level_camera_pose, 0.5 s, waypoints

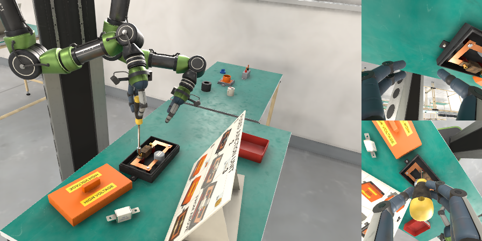R -117 454 864, -1 100 0, -46 -1 89, 22, tips 0 -21 145, 12 16 146, -12 20 145. L -14 583 1062, -40 91 8, -18 0 -98, 60, tips 0 39 137, 12 -38 139, -12 -38 139. Base. Camera 685, 3 49 87, 100 -6 0
R471613466499600500454499589022t500500500i500500500m500500500 L496646516460591508482500402060t500500500i500500500m500500500 B500500500

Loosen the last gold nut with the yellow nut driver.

R471615466499600499479501598007t500527489i500478490m500475489 L497646516460591507482500402059
